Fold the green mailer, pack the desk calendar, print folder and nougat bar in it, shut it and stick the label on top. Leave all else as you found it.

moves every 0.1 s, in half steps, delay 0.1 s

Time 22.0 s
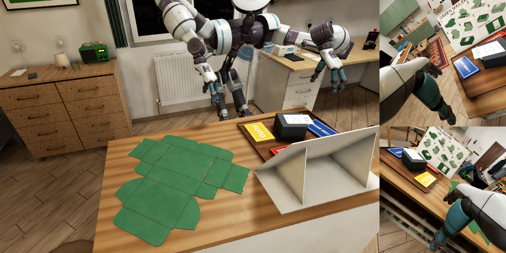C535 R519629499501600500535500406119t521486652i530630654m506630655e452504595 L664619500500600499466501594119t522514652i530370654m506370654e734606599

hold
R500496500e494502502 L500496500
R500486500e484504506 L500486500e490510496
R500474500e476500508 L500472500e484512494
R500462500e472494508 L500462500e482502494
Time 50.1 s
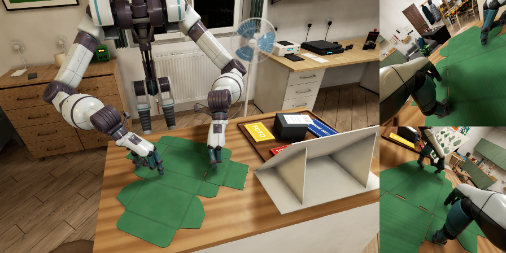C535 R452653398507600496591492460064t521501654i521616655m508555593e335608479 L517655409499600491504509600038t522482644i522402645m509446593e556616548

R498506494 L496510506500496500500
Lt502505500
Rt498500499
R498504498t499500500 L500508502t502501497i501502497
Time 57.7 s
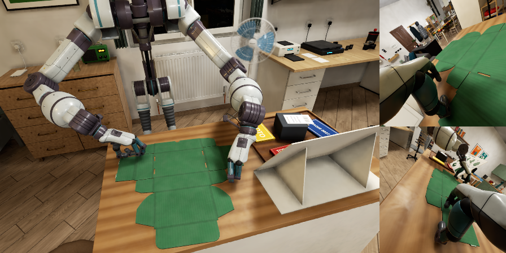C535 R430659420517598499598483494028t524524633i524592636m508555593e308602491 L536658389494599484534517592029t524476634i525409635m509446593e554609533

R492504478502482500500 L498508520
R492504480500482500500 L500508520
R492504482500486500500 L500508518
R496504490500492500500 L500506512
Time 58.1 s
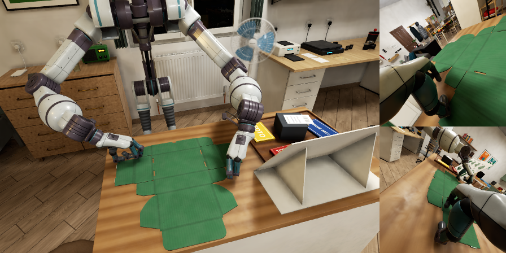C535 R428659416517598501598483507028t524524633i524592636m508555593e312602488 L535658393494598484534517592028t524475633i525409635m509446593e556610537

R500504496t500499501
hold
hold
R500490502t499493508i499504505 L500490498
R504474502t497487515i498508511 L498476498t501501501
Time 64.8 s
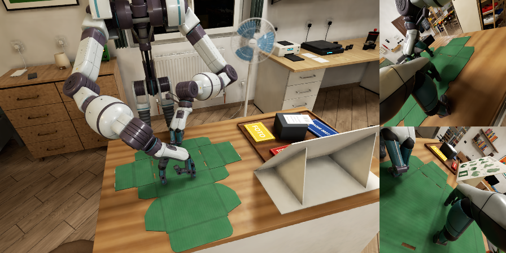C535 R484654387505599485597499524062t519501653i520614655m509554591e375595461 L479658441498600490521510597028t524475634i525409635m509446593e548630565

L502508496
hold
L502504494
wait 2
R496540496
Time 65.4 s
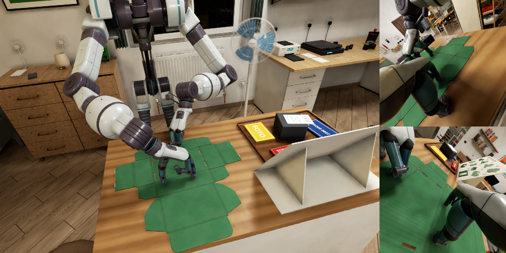C535 R484654387505599485597499524062t519501653i520614655m509554591e375595461 L478659441498600490521510597028t524475634i525409635m509446593e548630565

L502506494
L502508494
L502510494
hold
hold
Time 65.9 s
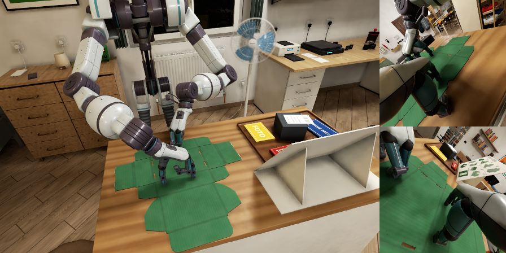C535 R484654387505599485597499524062t519501653i520614655m509554591e375594461 L478659441498600491521510597028t524475633i525409635m509446593e548630565

L502506492
L502506488
L504506484
L504506484
L504506484
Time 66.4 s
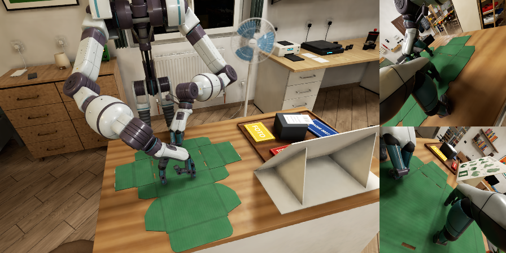C535 R484654387505599485597499524062t519501653i520614655m509554591e375594461 L479659440498600491521510597028t524475633i525409635m509446593e548630564

L504506484
L504506486
Lt499499499
hold
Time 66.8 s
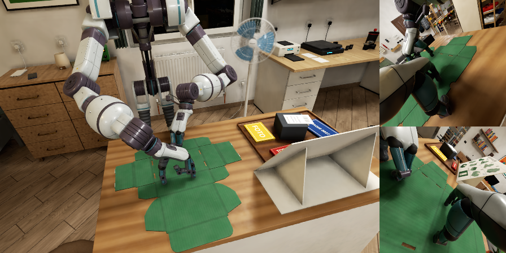C535 R484654387505599485597499524062t519501653i520614655m509554591e375595461 L479659439498600491521509597029t525477634i525409635m509446593e548630563

L504506490t498498499
hold
Lt497498499
Lt497497498
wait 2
R496542496 L504494490502500500500t497497498
L504478486t496496498
L506454482
R496542498 L506434478
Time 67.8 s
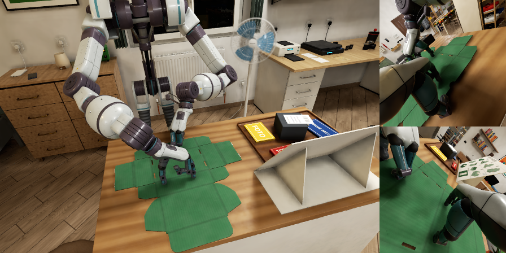C535 R484654387505599485597499524062t519501653i519614655m509554591e375595461 L479657439498600491520509598029t525476633i525409635m509446593e548629562

L508420468
L511416460
L513416450
R496544498 L515420444
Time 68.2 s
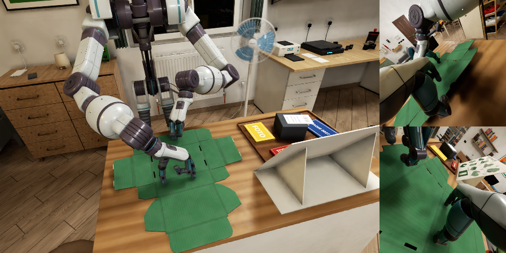C535 R484654387505599484597499524062t519501653i519614654m509554591e375595461 L480641435498600491520509598029t525476634i525409635m509446593e549625554

L517426436t497496498
L519434432t497496498
L517450438
L513472452t497497500
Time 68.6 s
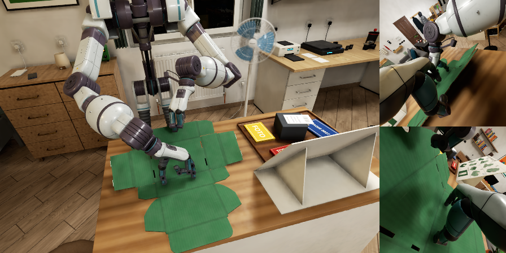C535 R484654387505599484597499523062t518501653i519614654m509554591e375594461 L483622424498600492520509598026t523474632i525409635m509446593e549617539

L504500480t498499500
L498528506t499499501
L494556528t500500501
L489574540
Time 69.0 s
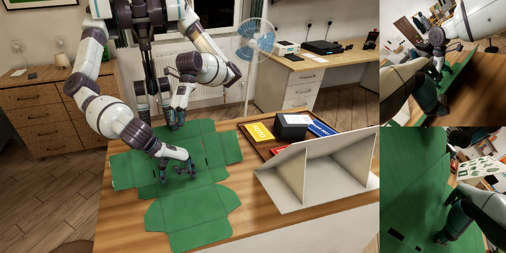C535 R484654387505599484597499523062t518501653i519614654m509554591e375595461 L483622424498600492520508598026t523473632i525409635m509446593e549618541

R496542498 L489582540t499500502
L489580534
L492568526496502502500t498499501
L496554522490502502500e509518560
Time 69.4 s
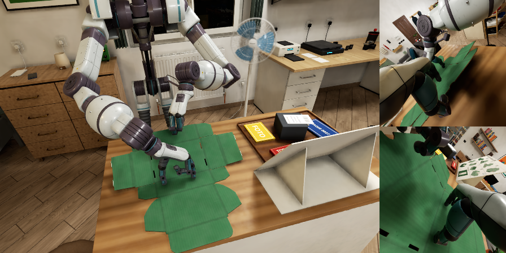C535 R484655387505599484597499523062t518501653i519614654m509554591e375595461 L481635433498600492520509598028t524475634i525409635m509446593e549624550

L496546522480500504500t499499499e509520574
L498548528474500506500
R496542500 L501558532470500508500t501501499
L508560528470500508500
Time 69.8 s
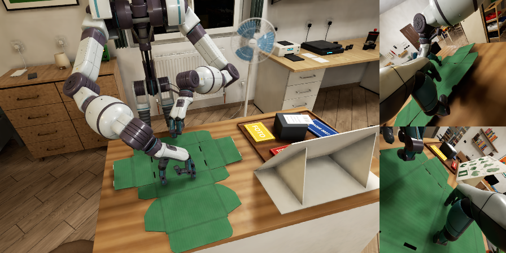C535 R484654387505599485597499524062t519501653i519614654m509554591e375594461 L479644438496598479520521596027t523474634i525409635m509446593e551628565

L512556518474500508500
L512546504482500506500t501500500
L516532482490500502500
L517518464
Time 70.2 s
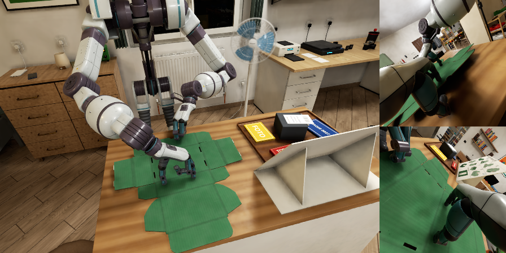C535 R484654387505599484597499524062t519501653i519613654m509554591e375595461 L481654442492592462519539590028t524475633i525409635m509446593e550632583

L517510458
L513508462
L508508476
hold
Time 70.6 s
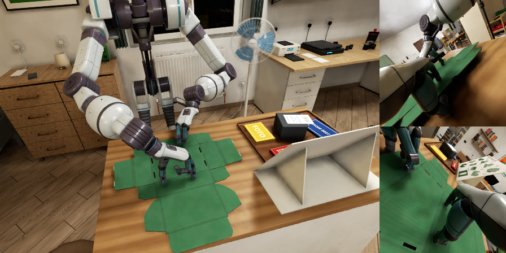C535 R484654387505599484597499524062t519501653i519613654m509554591e375594461 L484655436492591460519540589028t524475633i525409635m509446593e550632579

hold
R496526500502498502500
R494508500502496502500
R494486502502494502500 Lt500501501
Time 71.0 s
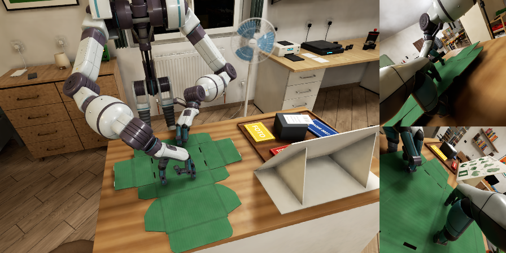C535 R483654387505599484597499524062t519502653i519615654m509554591e375595461 L484656435492592461519540590028t524475633i525409635m509446593e550632579

R490466506502494500500 L502506496
R478464518t501499500i501500500m500500502
R461486533502498500500 Lt499500500
R457504539
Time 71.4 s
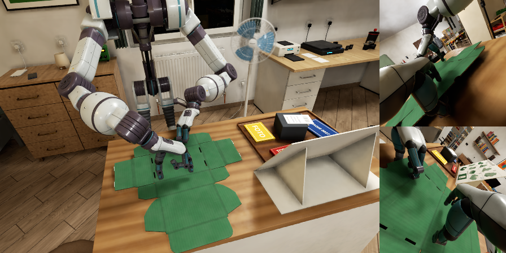C535 R479648390505599485596499527064t521500653i521616655m509554593e367594461 L485655434492592461519540590028t524475634i525409635m509446593e550632578

R474506522
hold
hold
hold
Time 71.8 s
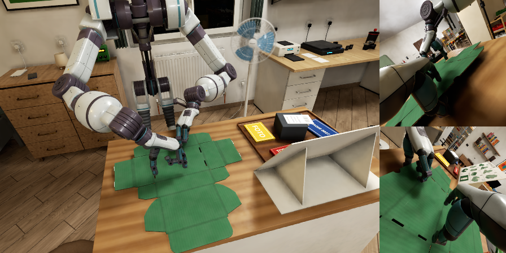C535 R475647392505599485596499528064t521500653i521616655m509554593e363595462 L484655434492591460519540589028t524475634i525409635m509446593e550632579

Lt500500499
hold
R500500500500500500500 L500500500
Lt500501500
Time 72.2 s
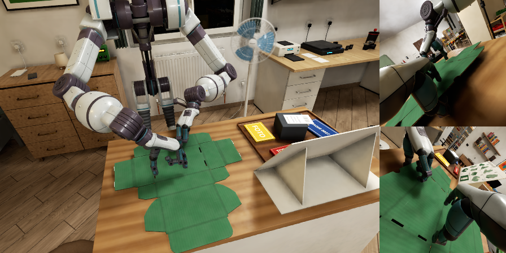C535 R476647392505599485596499528064t521500653i521616655m509554593e363595462 L484655434492592461519540590028t524475633i525409635m509446593e550632579

hold
hold
hold
R480506520 L496508506
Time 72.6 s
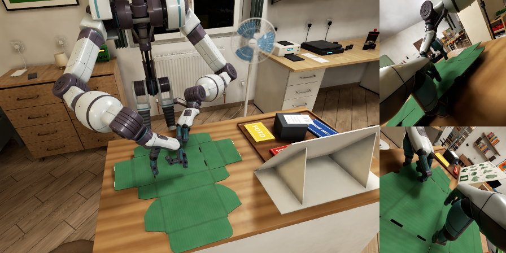C535 R476647392505599485596499528064t521500653i521616654m509554593e363595462 L485655434492591460519540589028t524476633i525409635m509446593e550632579

R459508537 L494512508
R449512545 L494510508
R457514539 L496508506t501500501
R474528526
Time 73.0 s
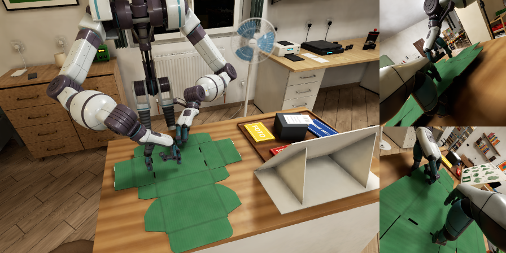C535 R467648400505599484596499527064t521500653i521616654m509554593e351598466 L484655435492592461520540589027t523475633i525409635m509446593e550632579

R490540514 Lt502501501
R498542508
R498536504
R496528504i500501500
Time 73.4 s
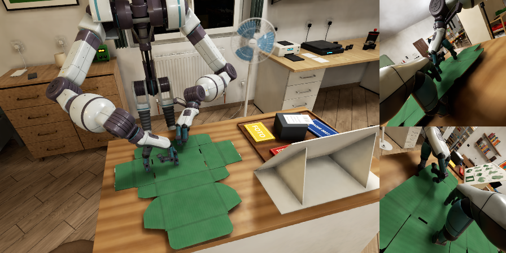C535 R466654402506599485596499527065t521500653i521615654m509554593e350601468 L484656435492592461519540590028t524475634i525409635m509446593e550632579

Lt501501499
Ri501501500
Lt501502499
Rt503500501i502501501 Lt501502499
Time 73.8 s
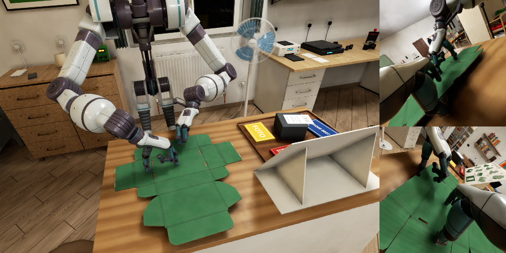C535 R465654402506599485596499527064t519500653i520616654m509554593e349601468 L484656435492592461520539590027t524474634i525409635m509446593e550632579

hold
Rt504500501i503501501 Lt502503499
R500524500i503502500
R500528500t504499500
R498532500t504499500 Lt502503499
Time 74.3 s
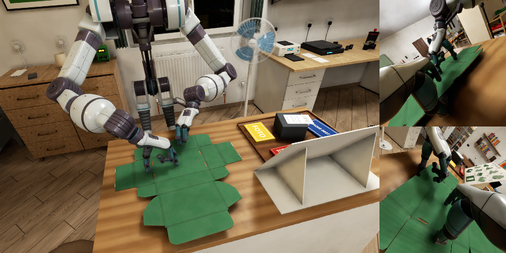C535 R466654402506599485596499527064t520500654i521615655m509554593e350601468 L484656435492592462520539590027t524474633i525409635m509446593e550632579

Ri503503499 Lt502503500
Rt505500500
R498532500 Lt502504500
Ri503503500 Lt501504500
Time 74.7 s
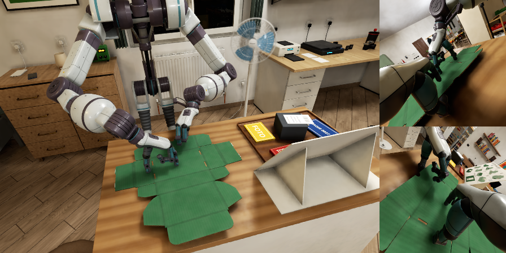C535 R466654402506599484596499527065t520499653i521615654m509554593e350601468 L484656436492592462520539590027t524475633i525409635m509446593e550632579

hold
R498532500t506500500 L502504494
R498534500i503503500 L502494486498498502500
L504480476502498500500
Ri504504501 L509466464510500498500
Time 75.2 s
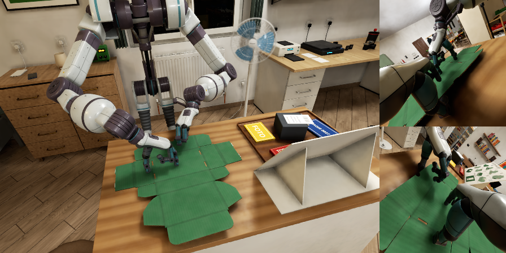C535 R466654402506599484596499527065t520499653i521616654m509554593e350601468 L484655435492592462519539590030t525478633i525409635m509446593e550632578

Rt507501501 L511456454518500496500t500498499
L515462442522500496500t499497499
R498536502 L515474434526500494500t498496499
R498538502 L519490428526500494500t498495499
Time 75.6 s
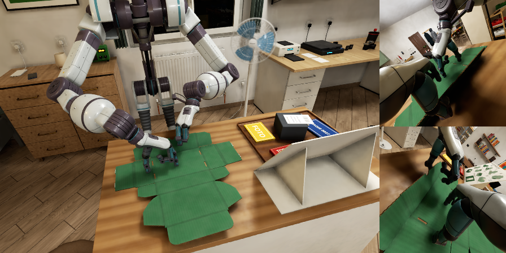C535 R466654402506599484596498527064t521500653i522616655m509554593e350601468 L486648427494596474520527594032t526479633i525409635m509446593e551626560

Ri503504499 L519504428526500494500
L517518434520500496500t498496498
L515522444512500498500t497496498
L511518466506500498500
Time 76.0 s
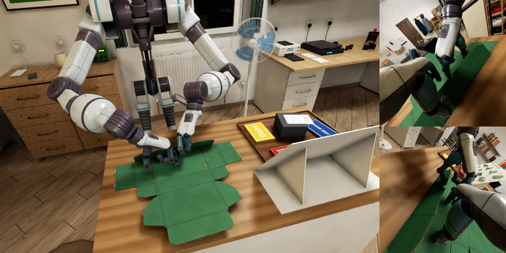C535 R466654402506599484596499527065t521500653i522616655m509554593e350601468 L489649416497599488520512597029t526476633i525409635m509446593e549622547

Ri502504500 L506506490
Ri502503500 L500492514494500500500t497498500
Rt507499501 L491480536488500502500
L487476552484500504500
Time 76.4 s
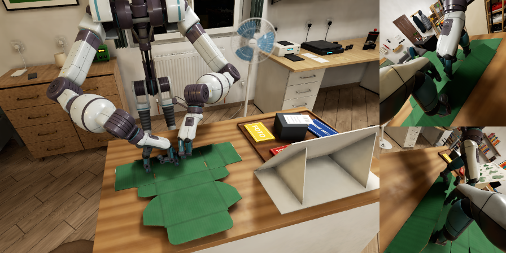C535 R466654402506599484596499527065t521500653i522617655m509554593e350601468 L490649414498599489520511597026t524474632i525409635m509446593e548621545

R498538502 L489474554484500504500
L491464540488500504500t499501501
L494452522494500502500
L496450510498500502500t500501501
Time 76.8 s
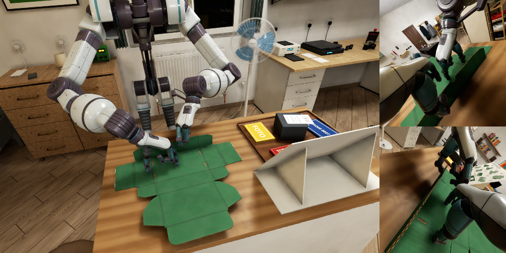C535 R466654402506599484596499527065t521500654i521616655m509554593e350601468 L487642425496598478520522596026t523473633i525409635m509446593e552624556

L498460506t501501500
L500478502500502500500
Le510492498
Rt506499500 Lt501501500
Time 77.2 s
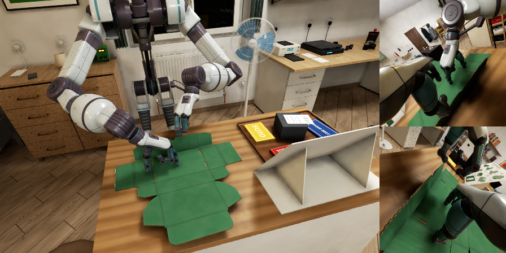C535 R466654402505599484596499527065t521500654i522616655m509554593e350601468 L486634427495597477520524595027t523475633i525409635m509446593e554622556

hold
Rt507499499 L500502496
Ri502504500
R498530502 L506504488502498500500t500503504i499497504
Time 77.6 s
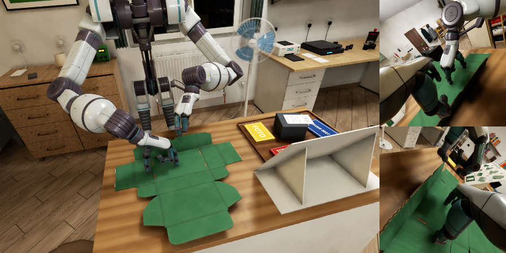C535 R466654402506599484596499527065t521500653i522616655m509554593e350601468 L486633427495597477520524595028t524476633i525409635m509446593e555622556

R498518502 L516504472506494500500t495506511i498496508
R496508506500500500500 L531502452510490500500t496509514i497491514
R490500512494500498500 L547500433514486500500t498508514i498493514
R480494520486500496500i501500500 L557500419516484500500t502509509i499490510
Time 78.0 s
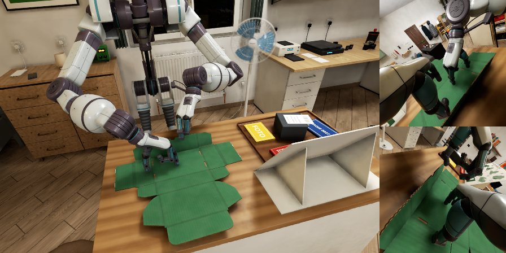C535 R465654402506599484596499528067t523499653i523619655m509554593e349601468 L489634422496598480516520597038t521482644i522402645m509446593e554621552

R472492528478500494500t500501501i499498500 L561500415518482500500t503509505i500492504
R465496533474498492500t495501501i498497500 L563504413520480500500t503512502i500489501
R465502537472498492500t494501500 L563506411520480500500t503509500i500492500
R467502535472500492500 L563508409520480498500t500506500
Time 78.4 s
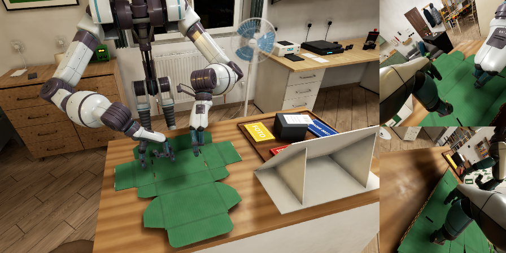C535 R460652406509595470596499528066t526499653i522618655m509554593e337603474 L502632405497600492504508600057t523495654i521389655m509446593e550615536

R469500534474500492500 L565508411520480498500t497502500i500498500
R474506528478498494500i500499500 L565508411520478498500t497501500
R482516522484498496500 L565508411518478498500
R490526514 L563508411518480498500
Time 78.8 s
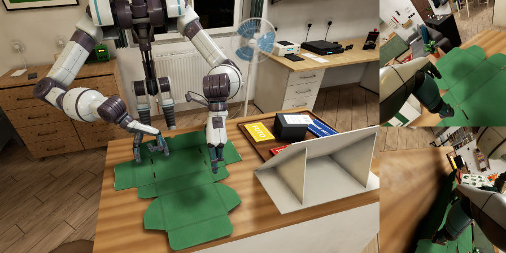C535 R453651412515586451596500528065t522500653i522616655m509554593e322606484 L518632385496600509487491599066t522500654i521384655m509446593e540601512

R496532506498500498500 L563510415518482498500
R498528500 L553508427514484498500
R500518502 L539508447510488496500
L524508468504492496500
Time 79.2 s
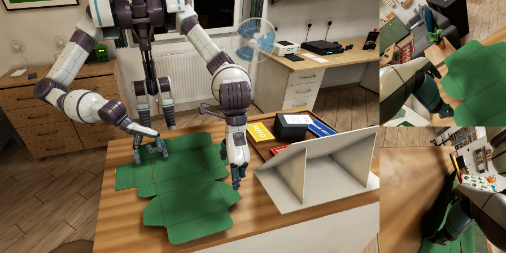C535 R453655413516584448596499528065t521500653i521616654m509554593e321607486 L530632369493598521476478594066t521500654i521384655m509446593e529585495

hold
L504508498
Rt502500501
Rt503500501
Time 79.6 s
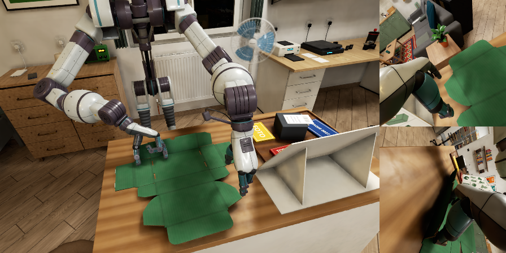C535 R453655413516584448596499528065t519500653i520616654m509554593e321607486 L532633366493597522473477594066t521500654i521384655m509446593e528583493

R498510500
Rt504501500i502500500
L498506502
Ri502500501 L498506504
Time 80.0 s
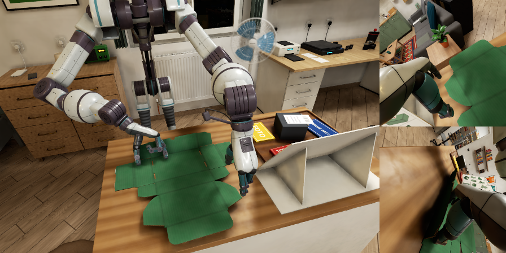C535 R453655413516584448596499528065t520500653i520616654m509554593e321607486 L532633366494598521473478594066t521500654i521384655m509446593e528583493

Rt504500500i502500501
hold
Rt505500500i503500500
hold
R500514502t505500501
R498520502
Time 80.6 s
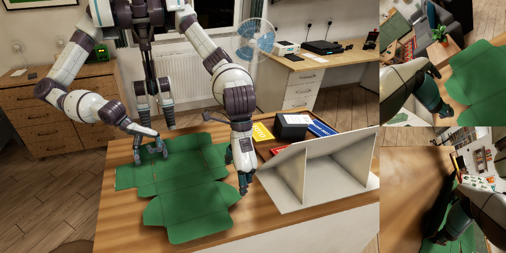C535 R453655413516584448596499528065t521500653i521616655m509554593e321607486 L532633367494598521473478594066t521500654i521384655m509446593e528584494

R498524502t505501501
R498530502
R498530500t506501500
L500504496
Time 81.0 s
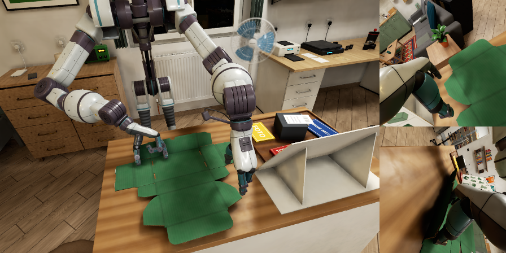C535 R453655414516584448596499528065t518499653i520616654m509554593e321607486 L531633367494598521473478594066t521500654i521384655m509446593e528584494

Rt508501501
Rt509501501i505500501
Rt510501501
R498530498 L502508494502500500500
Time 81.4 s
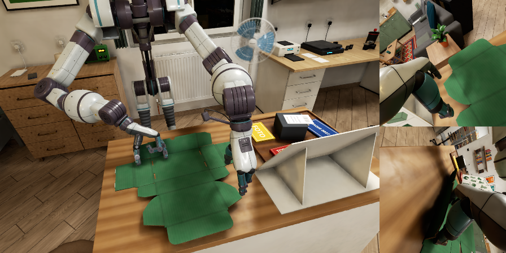C535 R453655414516584447596499528065t518499653i520616654m509554593e321608486 L531633367494598521473478594066t521500654i521384655m509446593e528584494

R498532498t511502501i506501501 L502526492
L502548488504502502500
Rt512502501 L502568486506502502500
L504570486506502500500
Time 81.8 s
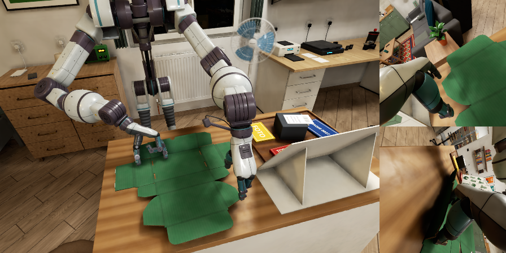C535 R453655414516583447596499528065t518500653i520616655m509554593e321608487 L532640367493597524474475593066t521500654i521384655m509446593e525584492

Rt513502500i507501500 L500558492504500500500
L500536502502500500500
Rt513502500 L496520516
Rt514502500i507500501 L498504522e535534533
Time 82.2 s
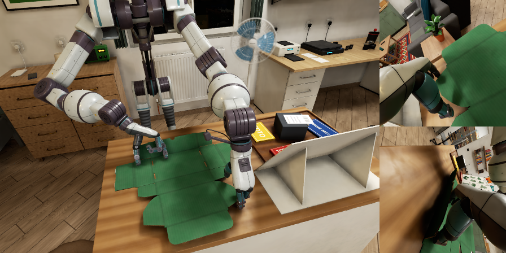C535 R453655413516583447596499528065t520500653i521617654m509554593e321608486 L531650367493596526474473593066t521501654i521383655m509446593e521584491

L498490518
Rt514502501 L498470512
Ri506500501 L494452510502502502500i501505501
Rt514502501 L496440518500506502500
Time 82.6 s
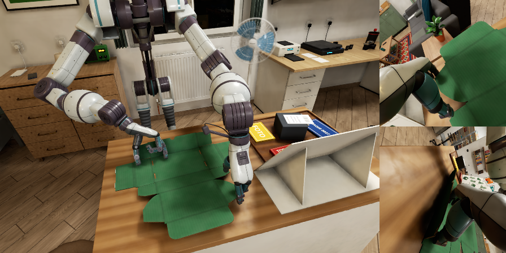C535 R453655413517583447596498528065t520499653i522616654m509554593e320607486 L531646371493596526474473593068t521500654i521380654m509446593e526588495

Rt514502501 L496428530498514504500i501507501
L493420544496522506500i501507501
Rt515503501 L491418556494528506500i501507501
L489426568494532506500
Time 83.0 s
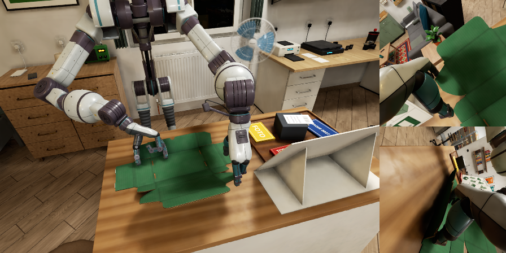C535 R453655413517583447596499529065t520499653i522616655m509554593e321607486 L530630378494597523485477596066t521500654i521383654m509446593e535590501

R498536500504500504500 L485434578494532506500i502505501e565520561
Ri505500501 L481444584494530506500
R498534500 L481456590494528506500i501502501
L481466594494528506500i501501501
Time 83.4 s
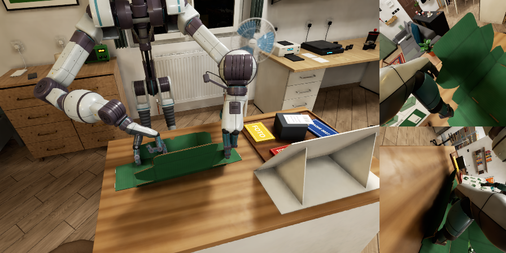C535 R453655413517583447596499529065t521500653i522616655m509554593e321607486 L526616397497599516509484598064t521500654i522387655m509446593e551597518

Rt515503501 L478478598494528506500
L478492598494526504500i501500500
L480510598492524502500
L480524596492524502500i500499500
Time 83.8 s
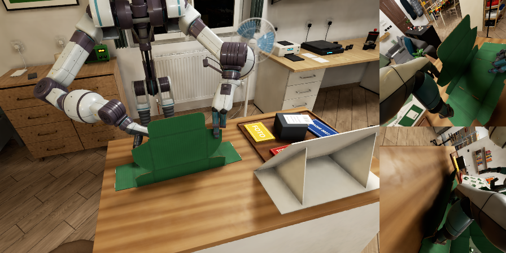C535 R453655413517583447596499529065t521500654i522616655m509554593e321607486 L522613415498599511524490596065t521500654i522386655m509446593e558602531

L483538594492524502500
Rt514503500i504500500 L483546586492520502500
L483554576492518500500i500501500
L487550560494514500500
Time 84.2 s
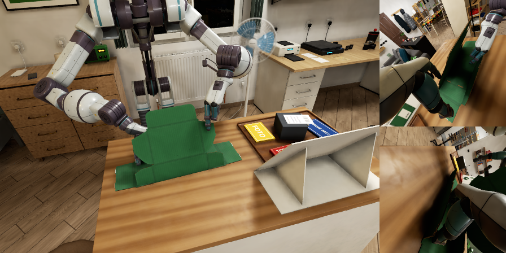C535 R453655413517583447596499529065t522500653i522616655m509554593e321607486 L517622436500600502540499591066t521500654i521384655m509446593e566610556

R498534502 L491536536498510500500
L500514508500506500500
Rt514503500 L508492476502504502500i500501500
L519476450504504502500
